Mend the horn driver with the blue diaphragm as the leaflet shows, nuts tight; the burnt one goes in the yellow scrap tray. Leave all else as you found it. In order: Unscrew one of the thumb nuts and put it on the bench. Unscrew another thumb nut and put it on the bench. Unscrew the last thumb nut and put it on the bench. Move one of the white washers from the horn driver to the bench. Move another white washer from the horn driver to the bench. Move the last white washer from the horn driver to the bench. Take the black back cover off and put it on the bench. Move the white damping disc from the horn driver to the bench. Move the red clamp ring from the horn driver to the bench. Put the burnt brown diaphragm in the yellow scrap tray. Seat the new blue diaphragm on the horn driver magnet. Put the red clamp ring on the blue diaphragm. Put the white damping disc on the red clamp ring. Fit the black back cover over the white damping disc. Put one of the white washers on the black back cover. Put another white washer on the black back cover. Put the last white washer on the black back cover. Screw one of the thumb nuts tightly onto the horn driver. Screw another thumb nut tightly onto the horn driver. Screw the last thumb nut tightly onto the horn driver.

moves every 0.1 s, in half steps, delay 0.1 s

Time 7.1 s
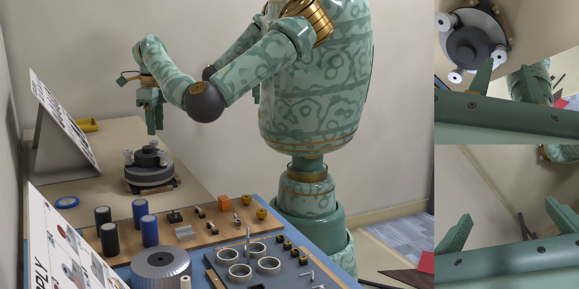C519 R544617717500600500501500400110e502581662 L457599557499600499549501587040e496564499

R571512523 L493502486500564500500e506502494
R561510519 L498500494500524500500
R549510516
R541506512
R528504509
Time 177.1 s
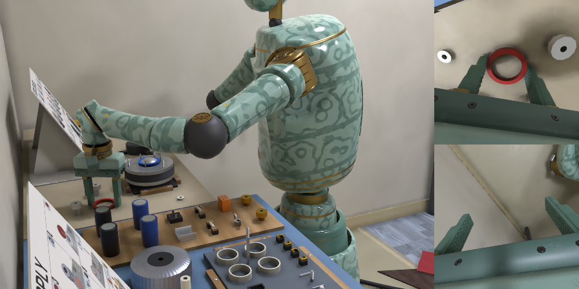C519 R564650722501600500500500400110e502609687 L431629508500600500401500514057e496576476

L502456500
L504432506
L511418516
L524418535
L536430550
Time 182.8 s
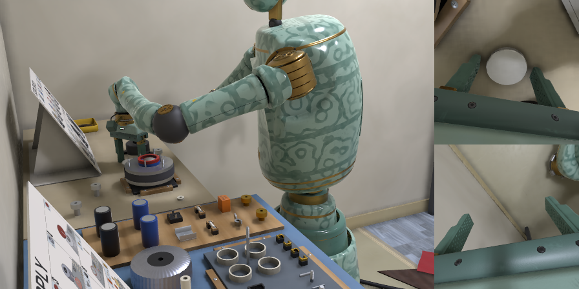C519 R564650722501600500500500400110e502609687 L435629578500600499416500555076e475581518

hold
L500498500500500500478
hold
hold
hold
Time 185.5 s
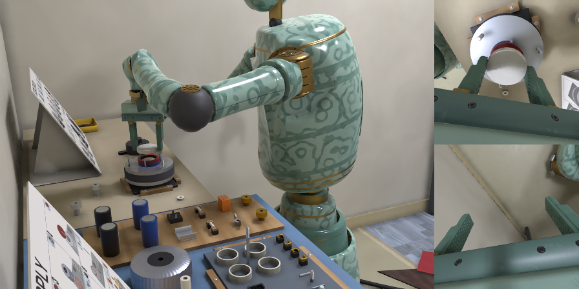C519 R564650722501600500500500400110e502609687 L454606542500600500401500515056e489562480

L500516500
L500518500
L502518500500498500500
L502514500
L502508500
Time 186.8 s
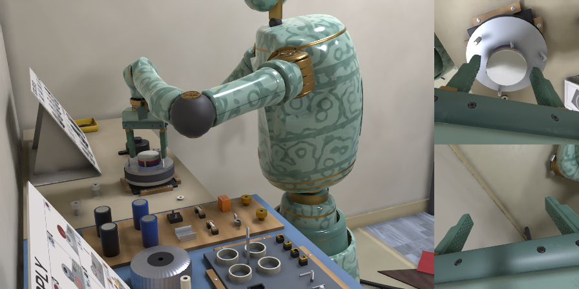C519 R564650722501600500500500400110e502609687 L454611542500600500401500514075e490565480

L502488500
L500468500
L495456520
L485460557
L476474585
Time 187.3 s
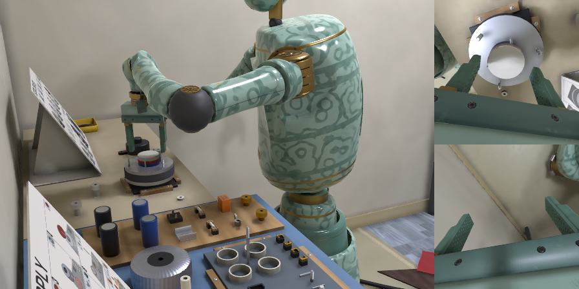C519 R564650722501600500500500400110e502609687 L453604545500600500401500514075e486560484

L472488599
L472498601e450500592
L473504603e456506596
L471506603e464506598
L471508603e470506601
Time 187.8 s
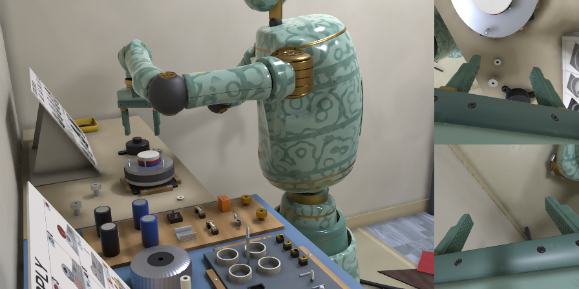C519 R564650722501600500500500400110e502609687 L447602568500600499401501514075e475559503

L473508603e479508603
L471512603
L472514599
L476518589
L479522573
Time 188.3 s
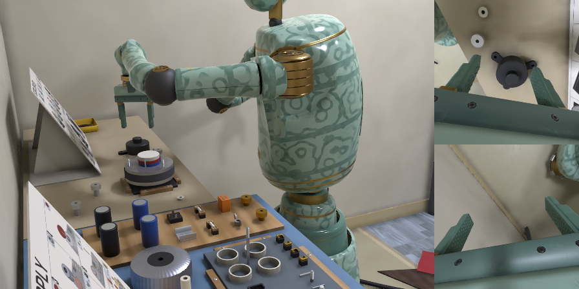C519 R564650722501600500500500400110e502609687 L438606597501600499401501514075e470560536

L484528555502502502500
L491524532
L497514512
L498504502
hold
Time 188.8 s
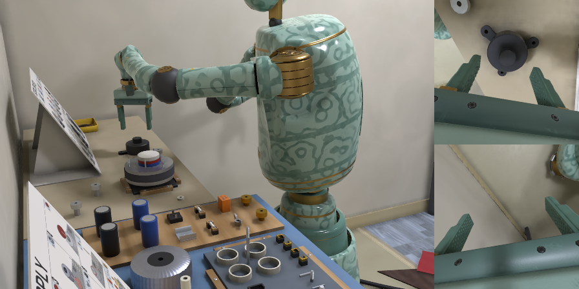C519 R564650722501600500500500400110e502609687 L435611608500600500401500515075e471563546

hold
L500516500500500502475
L500532500
L500538500
L500532500
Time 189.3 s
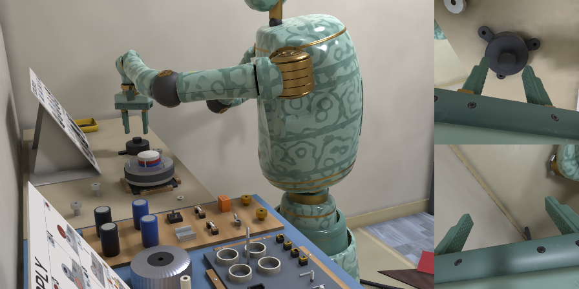C519 R564650722501600500500500400110e502609687 L435616608499600500401500515050e472566546

L500528500
L500522500
L502512498
hold
hold
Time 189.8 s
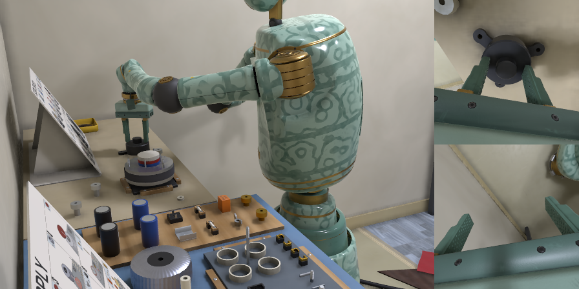C519 R564650722501600500500500400110e502609687 L435621607499600500401499515050e472569545

L500498500
L500498500500500500460
L500498500500500500460
L502500500500500500460
L502500500500500500490
L502496500500500500490
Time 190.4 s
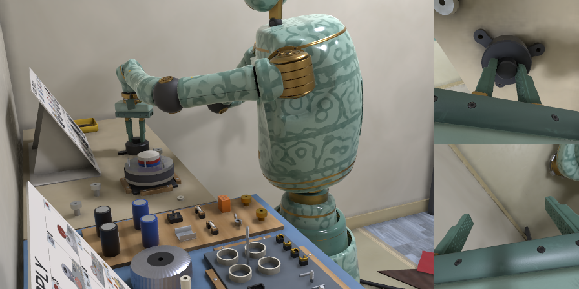C519 R564650722501600500500500400110e502609687 L435621608499600500401499515029e472569545

L500478500500500498490
L500454498
L503430488
L509414476
L514418451
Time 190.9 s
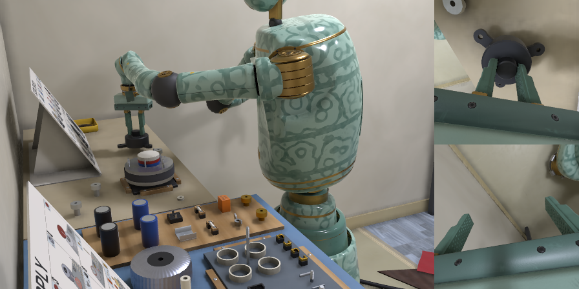C519 R564650722501600500500500400110e502609687 L436610606500600500401500515029e471562542

L521430429
L526450413
L528466405
L530480401
L531486396
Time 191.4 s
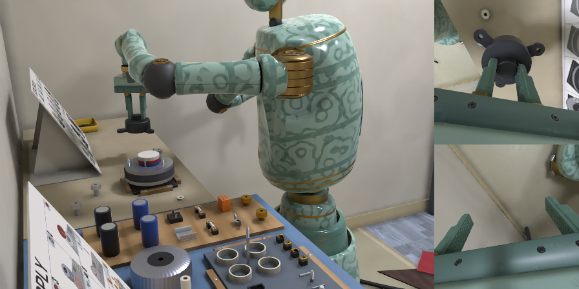C519 R564650722501600500500500400110e502609687 L441596586499600500401499515029e471554518

L531492396e526500399
L531494396e532504404
L529496397e538504408
L532496398
L530498407
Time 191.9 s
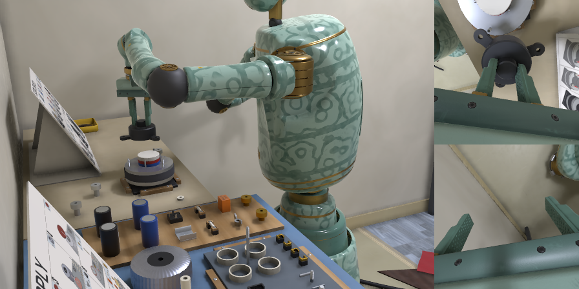C519 R564650722501600500500500400110e502609687 L449594559499600500401499515029e480554493

L524500417
L519508437
L512516457
L507512478
hold
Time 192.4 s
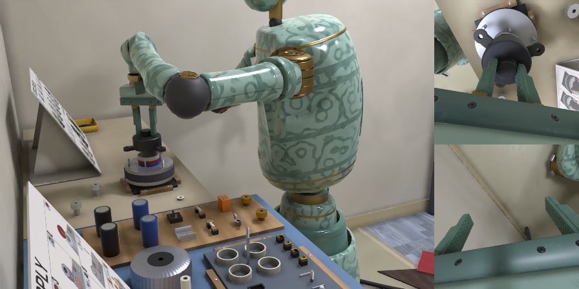C519 R564650722501600500500500400110e502609687 L454596543500600500401500515029e488556481

hold
hold
L500508498
L500516498
L502524498
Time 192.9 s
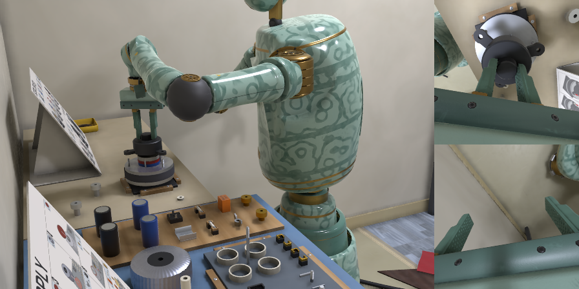C519 R564650722501600500500500400110e502609687 L454598542500600500401500515029e489557480

L502528500
L502528500
L502526500
L500520500
L502516500
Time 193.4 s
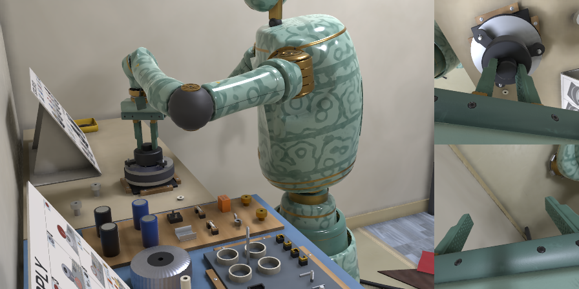C519 R564650722501600500500500400110e502609687 L454605542500600500401500515029e489562480

L502508500
hold
hold
L500502500500500500521
hold
hold
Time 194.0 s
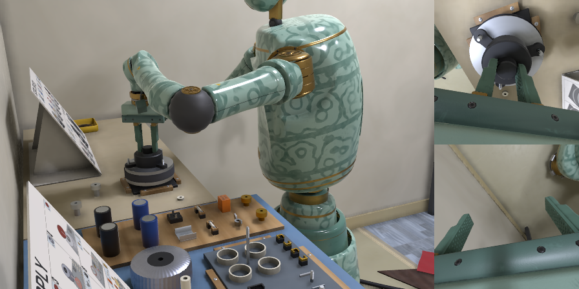C519 R564650722501600500500500400110e502609687 L454606542499600500401499515046e489563480

hold
L502488500
L502468500
L513456483
L538458454
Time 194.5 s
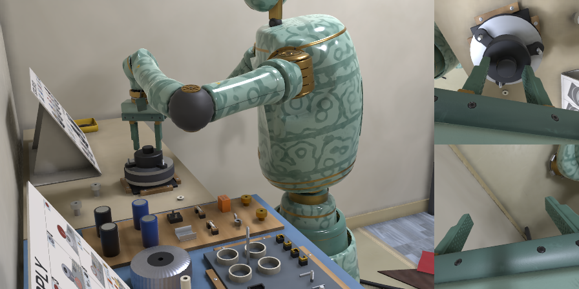C519 R564650722501600500500500400110e502609687 L454603542499600500401499515050e490559479

L559474429e563488439
L568494417e583500430
L568520417e591512436
L565544425
L553566438
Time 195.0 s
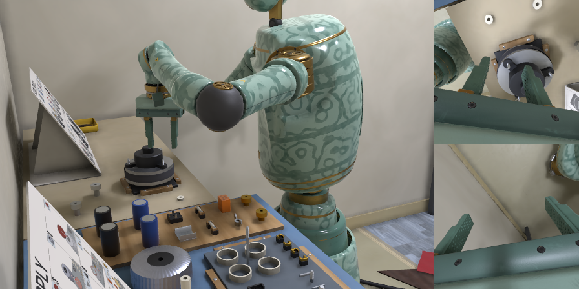C519 R564650722501600500500500400110e502609687 L470601523499600500401499515050e512560462

L536578458
L521578477
L510568490
L504544496
L502518498
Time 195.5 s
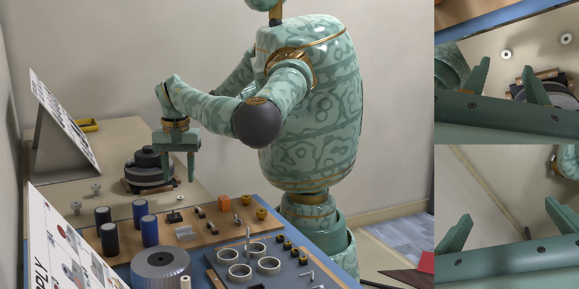C519 R564650722501600500500500400110e502609687 L477620515500600500401500515050e521565458

hold
hold
hold
L500518500500500500484
L500534500
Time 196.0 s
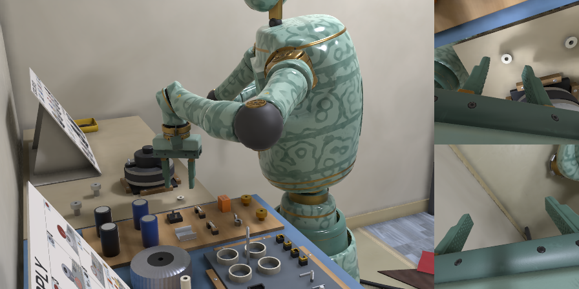C519 R564650722501600500500500400110e502609687 L477622515499600500401500515033e522566458

L502538500
L502530500
L502518500
hold
hold
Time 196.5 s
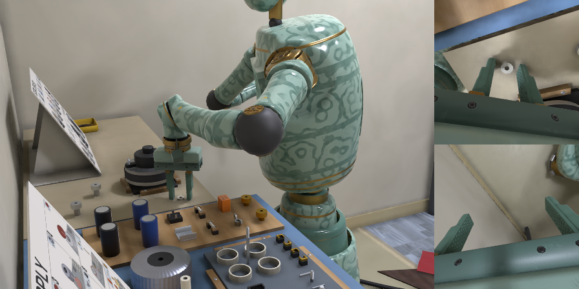C519 R564650722501600500500500400110e502609687 L477629515500600499401500515034e522568458

L500498500
L500498500500500500466
hold
L500498502
hold
hold
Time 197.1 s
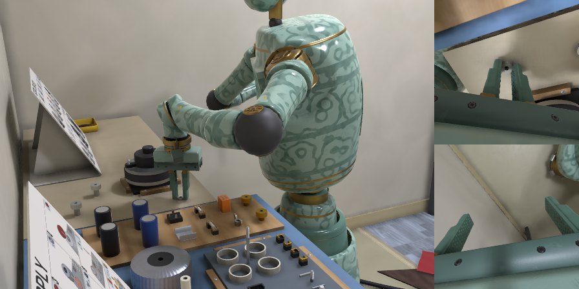C519 R564650722501600500500500400110e502609687 L477629515500600499401500515016e521568459

hold
L500496500
L500478500
L500454500
L498426504
L493408512
L483404533
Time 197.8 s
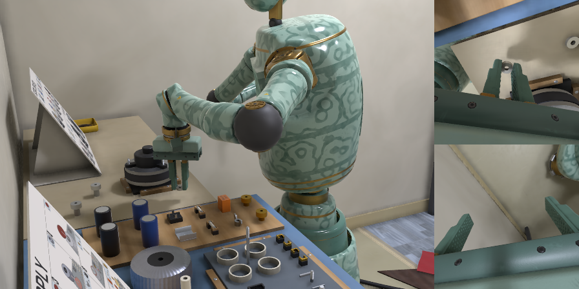C519 R564650722501600500500500400110e502609687 L476617516499600500401499515016e520564459

L474414553
L463434574
L456458588
L452480596
L452492598500498500500
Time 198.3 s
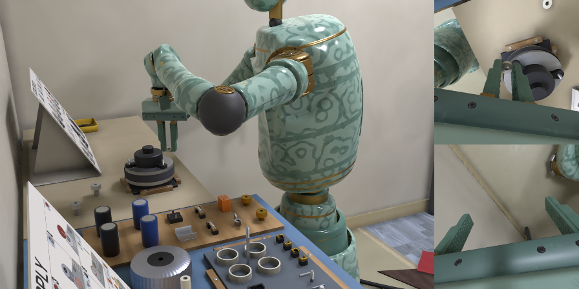C519 R564650722501600500500500400110e502609687 L467600533500600499401500515016e497559472

L454500594
L460506584
L469514563
L480520543
L489514521
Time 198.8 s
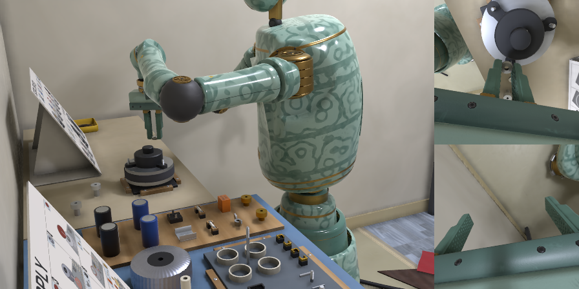C519 R564650722501600500500500400110e502609687 L457602554500600499401501514016e482560489

hold
hold
L502500500
L502504502
L500516502
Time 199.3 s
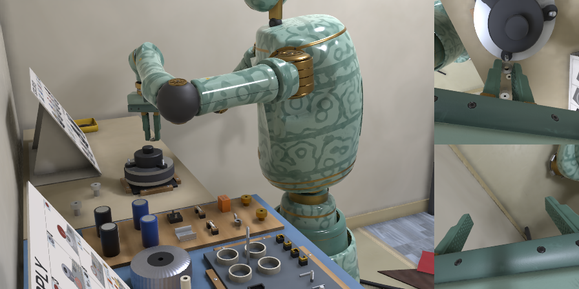C519 R564650722501600500500500400110e502609687 L456603556500600500401500514016e482561489

L500528500
L500530500
L502526500
L500520500
L500518500
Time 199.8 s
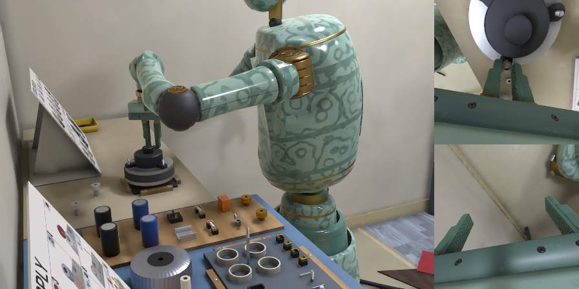C519 R564650722501600500500500400110e502609687 L456610556500600499401500514016e482565490

L500516500
L502512500
L502506500
hold
hold
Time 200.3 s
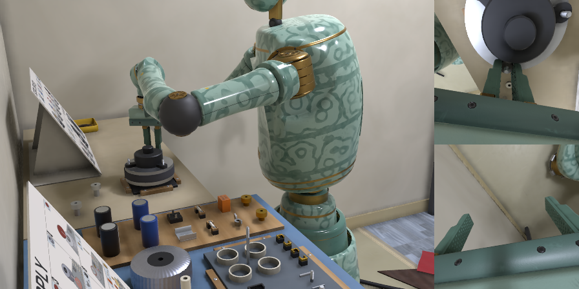C519 R564650722501600500500500400110e502609687 L456613556500600500401500514016e483567489

L500502500500502500518
hold
hold
hold
L502484500
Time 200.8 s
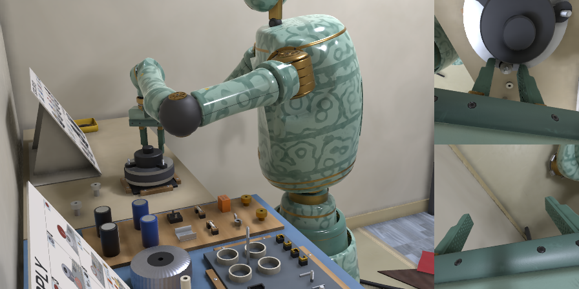C519 R564650722501600500500500400110e502609687 L456613556500600500401500515034e483568490

L502460500
L499442484500504500500
L498440458500512500500
L495454426500518500500e534484450
L494478406500520500500
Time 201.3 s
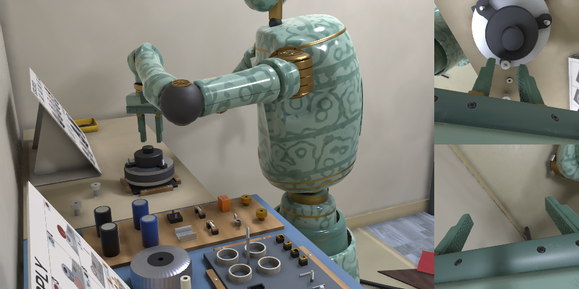C519 R564650722501600500500500400110e502609687 L455601547499600500402499522034e486560483

L493496394500520498500
L491500390500520500500
L491500390500520500500
L493500392498520500500
L494512400498520500500
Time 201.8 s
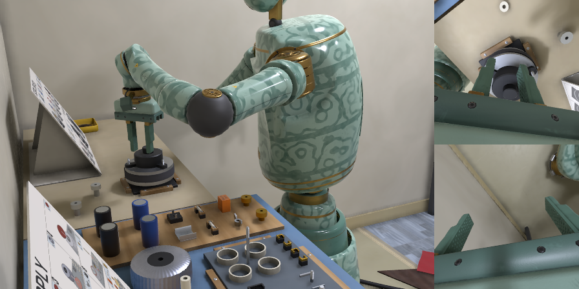C519 R564650722501600500500500400110e502609687 L453600519500600500408500540034e502563468

L494532414498520500500
L495556440500520500500
L499574472500520500500
L500578494498520500500
L500566502498520502500
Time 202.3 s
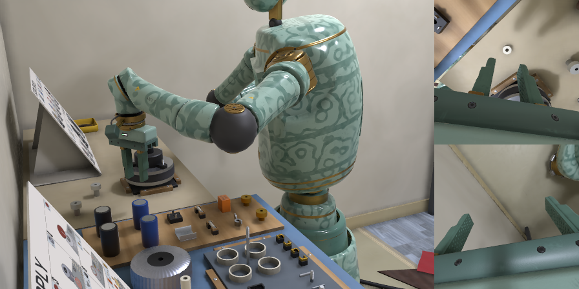C519 R564650722501600500500500400110e502609687 L453613506500600500416500555034e510568464

L500544502500516502500
L502520500
hold
hold
hold
L500516500
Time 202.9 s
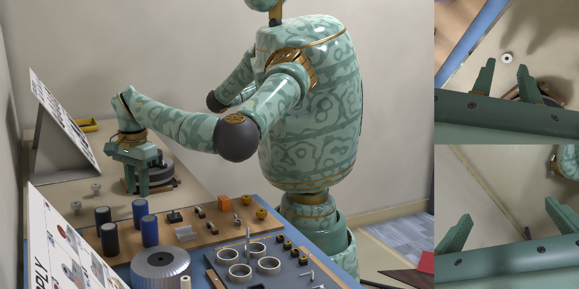C519 R564650722501600500500500400110e502609687 L452621506500600500421500562034e511573464

L500532498
L500538498
L500532500e504522506
L500518502
hold
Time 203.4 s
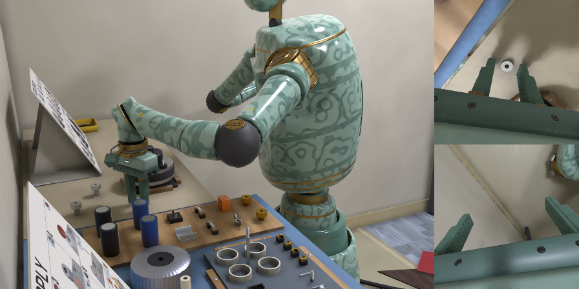C519 R564650722501600500500500400110e502609687 L452628506500600500421500562034e512577465

hold
L502500500500500500466
hold
hold
hold
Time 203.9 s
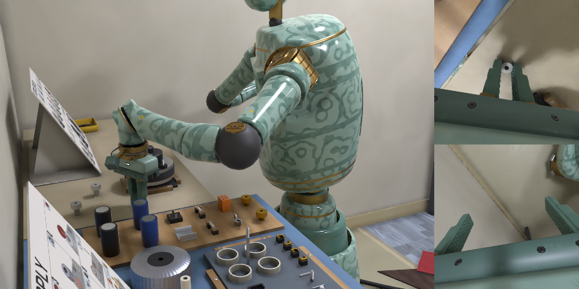C519 R564650722501600500500500400110e502609687 L452629506500600500421500562016e512578465

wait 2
L502496500
L502478500
L500454500500502500500
L498428506500512500500
L495410514500524500500
L488406535500530500500
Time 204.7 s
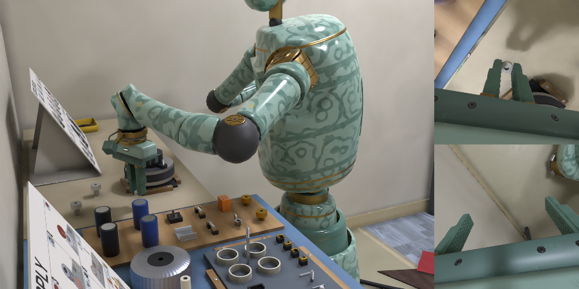C519 R564650722501600500500500400110e502609687 L452615507499600500427500568016e510572465

L481416557500532498500
L474440579500532498500
L470464591500530500500
L470482593500530500500
L474492585500530500500
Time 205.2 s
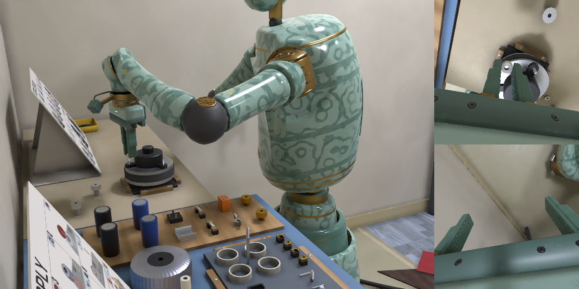C519 R564650722501600500500500400110e502609687 L445601527500600499449501586016e492567477

L479504565500526502500
L486512543500520502500
L495512520502512502500
L500504506
hold
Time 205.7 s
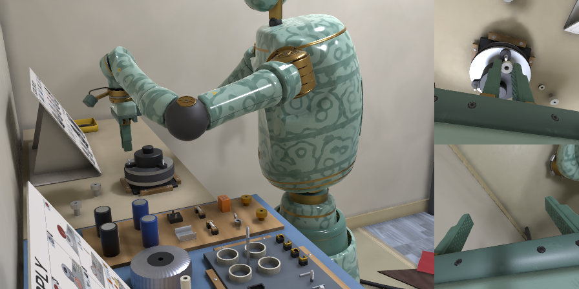C519 R564650722501600500500500400110e502609687 L442603537500600500463500593016e486569485

L500498500
L500502500
L500514498
L502526496
L502530498e504528502
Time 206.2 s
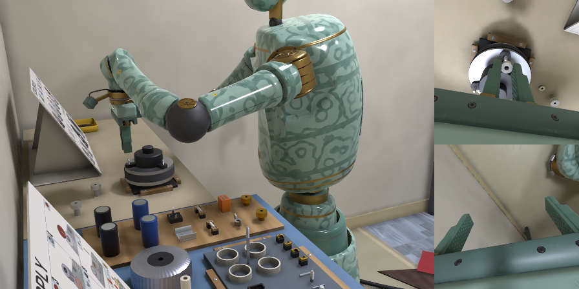C519 R564650722501600500500500400110e502609687 L442606537500600500463500593016e487571484

L502524500e502526504
L502522500
L502518500
L500516500
L500514500
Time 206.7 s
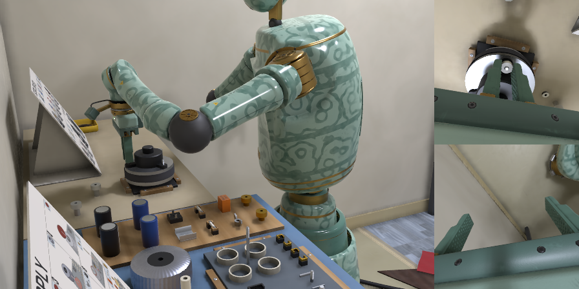C519 R564650722501600500500500400110e502609687 L442612537500600500463500593016e488576485

hold
hold
L500500500500500500518
hold
hold
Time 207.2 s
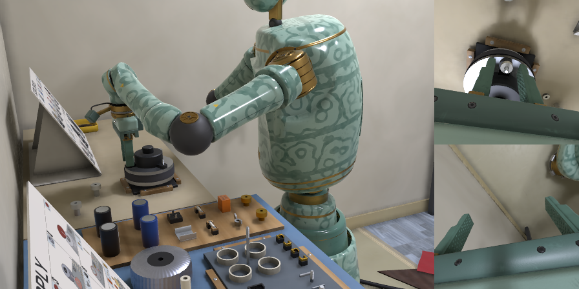C519 R564650722501600500500500400110e502609687 L442613537500600500463500593034e488577485

hold
L502494500
L502472500
L502450504498496500500
L509442532500480500500
L519448563500462500500
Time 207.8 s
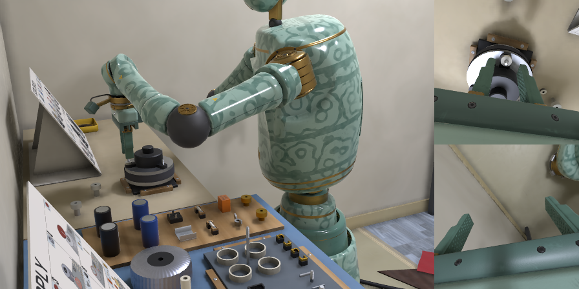C519 R564650722501600500500500400110e502609687 L442604540499600500458500591034e486570486

L524466585500454500500
L526484597500452500500
L528498599500454498500e465480562
L528508599500454498500
L526530591500452500500
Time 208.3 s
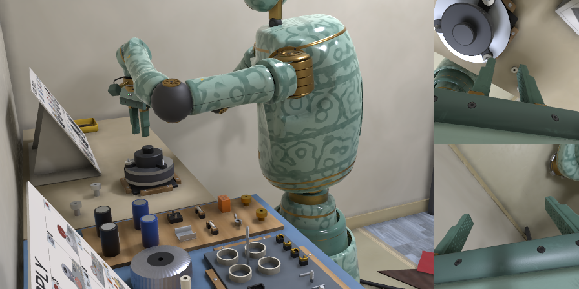C519 R564650722501600500500500400110e502609687 L448600562500600499427501568034e478562496

L522550579502452502500
L516568553502452500500
L509574530502452500500
L505566512502452500500
L502552504502456502500
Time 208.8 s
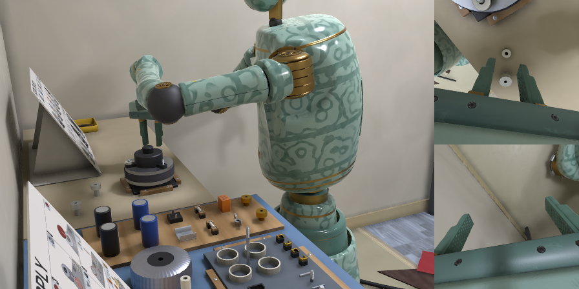C519 R564650722501600500500500400110e502609687 L452617577500600499403500526034e474567509

L502530500500474502500
L502510500500490500500
hold
hold
L500516498e504520500
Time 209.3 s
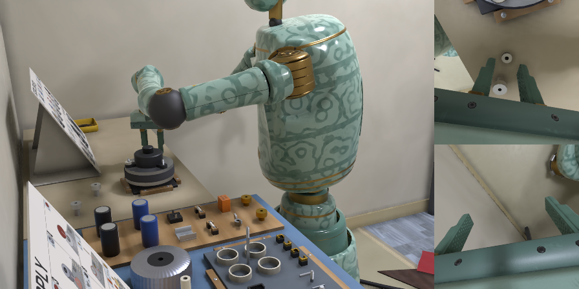C519 R564650722501600500500500400110e502609687 L452621577500600499401500514034e474569509

L500534498
L500538500
L502530500
L502518500
hold
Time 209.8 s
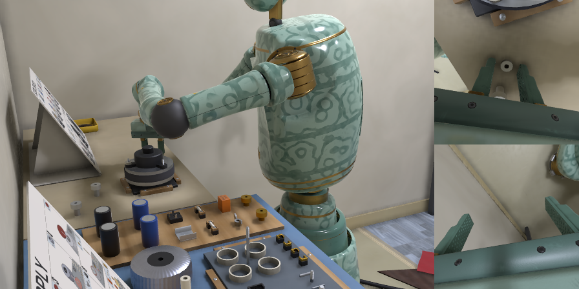C519 R564650722501600500500500400110e502609687 L452629577500600499401500514034e475575509

hold
hold
L502498500500500500466
hold
hold
hold
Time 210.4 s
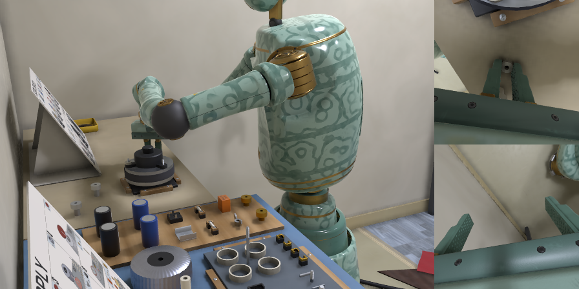C519 R564650722501600500500500400110e502609687 L453629577500600499401500514016e475575509

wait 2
L500488498
L500468498
L502440496500490500500
L504414492500470500500
L507402476500454500500
L514406455500450500500
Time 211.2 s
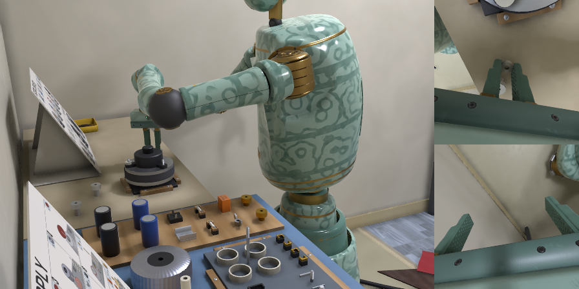C519 R564650722501600500500500400110e502609687 L453615576499600500400499500016e474562506

L521422433500450500500
L526444413498450498500e537450424
L530468399498448498500
L531486393500448498500
L531498396500448498500
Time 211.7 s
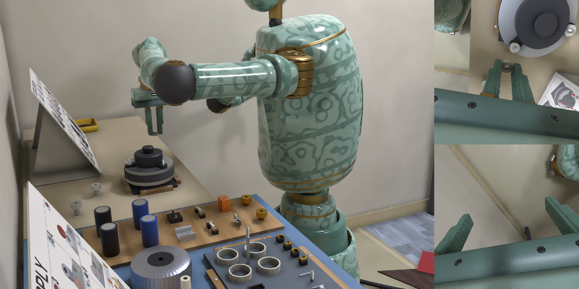C519 R564650722501600500500500400110e502609687 L459600555499600500411499455016e485550485

L528502403498450498500
L524510421498454498500
L517518443500460498500
L510520465500470500500
hold
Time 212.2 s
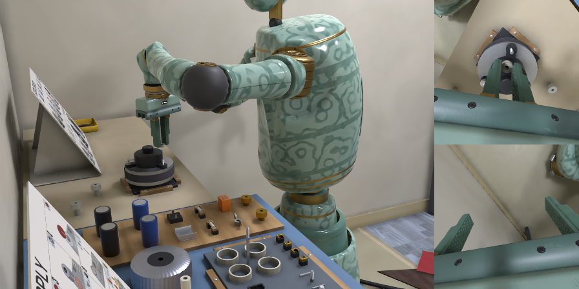C519 R564650722501600500500500400110e502609687 L465602535500600500436500424016e499550470

L502502496
hold
hold
L500516500
L498530502
